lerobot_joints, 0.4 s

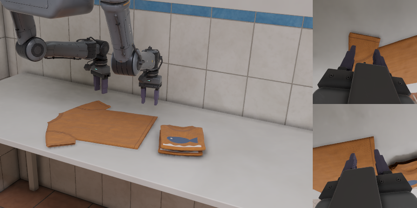R joints 16 -5 -20 67 -11 -83 9, 485 -72 887, 0 0 -100, 38 -92 0, 49. L joints 4 -1 -7 82 8 -86 -10, 449 202 887, 0 0 -100, -16 -99 0, 48. Torso joints 643. Base. Camera -864 -1082 1552, 75 54 -37, 60 -80 4
{"right_j1.pos": 15.7, "right_j2.pos": -4.5, "right_j3.pos": -20.1, "right_j4.pos": 66.9, "right_j5.pos": -10.9, "right_j6.pos": -83.1, "right_j7.pos": 9.0, "right_grip.pos": 52, "left_j1.pos": 3.7, "left_j2.pos": -1.2, "left_j3.pos": -6.8, "left_j4.pos": 82.4, "left_j5.pos": 8.0, "left_j6.pos": -86.3, "left_j7.pos": -10.5, "left_grip.pos": 52, "t1.pos": 643.3, "forward.pos": 0.0, "left.pos": 0.0, "turn_left.pos": 0.0}

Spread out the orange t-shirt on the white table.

{"right_j1.pos": 19.8, "right_j2.pos": -5.5, "right_j3.pos": -21.6, "right_j4.pos": 54.7, "right_j5.pos": -9.4, "right_j6.pos": -74.8, "right_j7.pos": 8.8, "right_grip.pos": 52, "left_j1.pos": 6.4, "left_j2.pos": -2.0, "left_j3.pos": -4.8, "left_j4.pos": 73.1, "left_j5.pos": 6.8, "left_j6.pos": -79.5, "left_j7.pos": -11.1, "left_grip.pos": 52, "t1.pos": 643.3, "forward.pos": 0.0, "left.pos": 0.1, "turn_left.pos": 0.0}
